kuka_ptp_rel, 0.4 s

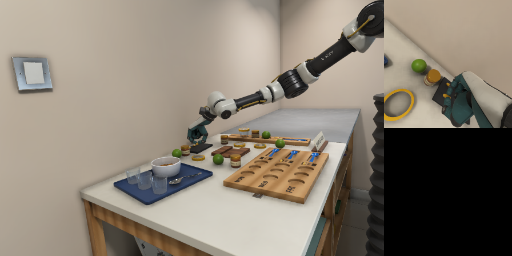R joints 3 57 62 28 -52 55, 352 -743 35, 0 0 -100, 42 -91 0, 0, tips 18 36 106, 19 55 108, 6 44 68, -10 40 60, -21 40 55. Torso joints 392. Base. Camera 937 151 316, -52 -83 -18, -84 54 -7

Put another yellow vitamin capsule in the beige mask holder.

PTP_REL {A1 -15.73, A2 6.16, A3 24.73, A4 -2.80, A5 -10.59, A6 23.37}
GRIP(0.3)
SET_middle({middle_x 0.0, middle_y 0.0, middle_z -1.9})
SET_ring({ring_x 0.0, ring_y 0.9, ring_z -0.5})
SET_little({little_x -1.1, little_y 0.3, little_z -1.4})
